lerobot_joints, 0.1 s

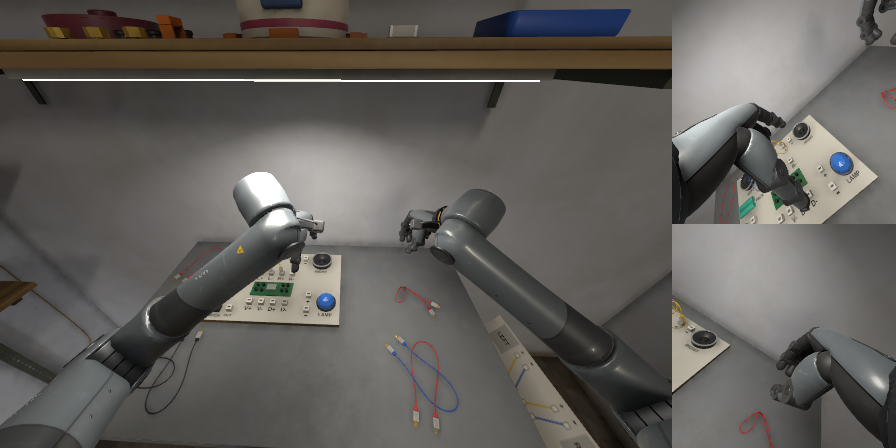R joints 27 52 -21 125 38 -80 52, 588 -189 1083, 12 16 -98, 99 1 13, 23, tips 17 27 123, 25 66 125, 6 66 124, -13 40 66. L joints 41 35 -32 125 33 -102 49, 545 81 1100, 0 0 -100, -98 18 0, 71, tips 16 13 122, 29 -105 124, 6 -44 75, -13 -40 66. Torso joints 701. Base. Head 0 36. Camera 139 -1 1472, 81 0 -59, 0 -100 0
{"right_j1.pos": 27.2, "right_j2.pos": 52.2, "right_j3.pos": -21.3, "right_j4.pos": 125.3, "right_j5.pos": 38.2, "right_j6.pos": -79.7, "right_j7.pos": 51.9, "right_grip.pos": 23, "right_thumb_x.pos": 17.1, "right_thumb_y.pos": 27.0, "right_thumb_z.pos": 123.3, "right_index_x.pos": 25.2, "right_index_y.pos": 66.0, "right_index_z.pos": 124.7, "right_middle_x.pos": 5.6, "right_middle_y.pos": 66.1, "right_middle_z.pos": 124.4, "right_ring_x.pos": -13.1, "right_ring_y.pos": 40.5, "right_ring_z.pos": 66.3, "left_j1.pos": 41.3, "left_j2.pos": 35.4, "left_j3.pos": -32.1, "left_j4.pos": 125.2, "left_j5.pos": 33.5, "left_j6.pos": -102.2, "left_j7.pos": 48.6, "left_grip.pos": 74, "left_thumb_x.pos": 16.3, "left_thumb_y.pos": 12.8, "left_thumb_z.pos": 121.8, "left_index_x.pos": 29.0, "left_index_y.pos": -105.3, "left_index_z.pos": 123.7, "left_middle_x.pos": 5.6, "left_middle_y.pos": -43.9, "left_middle_z.pos": 75.1, "left_ring_x.pos": -13.1, "left_ring_y.pos": -40.5, "left_ring_z.pos": 66.3, "t1.pos": 701.1, "forward.pos": 0.0, "left.pos": 0.0, "turn_left.pos": 0.0, "pan.pos": 0.1, "tilt.pos": 36.0}

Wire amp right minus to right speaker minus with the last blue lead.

{"right_j1.pos": 26.9, "right_j2.pos": 52.3, "right_j3.pos": -21.1, "right_j4.pos": 125.5, "right_j5.pos": 38.2, "right_j6.pos": -79.7, "right_j7.pos": 51.9, "right_grip.pos": 24, "right_thumb_x.pos": 17.2, "right_thumb_y.pos": 27.1, "right_thumb_z.pos": 123.3, "right_index_x.pos": 25.2, "right_index_y.pos": 66.6, "right_index_z.pos": 124.0, "right_middle_x.pos": 5.6, "right_middle_y.pos": 66.7, "right_middle_z.pos": 124.4, "right_ring_x.pos": -13.5, "right_ring_y.pos": 40.4, "right_ring_z.pos": 66.4, "left_j1.pos": 41.4, "left_j2.pos": 35.4, "left_j3.pos": -32.1, "left_j4.pos": 125.2, "left_j5.pos": 33.4, "left_j6.pos": -102.3, "left_j7.pos": 48.6, "left_grip.pos": 74, "left_thumb_x.pos": 16.5, "left_thumb_y.pos": 12.7, "left_thumb_z.pos": 121.8, "left_index_x.pos": 28.9, "left_index_y.pos": -105.0, "left_index_z.pos": 123.9, "left_middle_x.pos": 5.6, "left_middle_y.pos": -43.9, "left_middle_z.pos": 75.0, "left_ring_x.pos": -13.2, "left_ring_y.pos": -40.7, "left_ring_z.pos": 66.3, "t1.pos": 701.1, "forward.pos": -18.4, "left.pos": 0.9, "turn_left.pos": -6.4, "pan.pos": 0.1, "tilt.pos": 36.1}
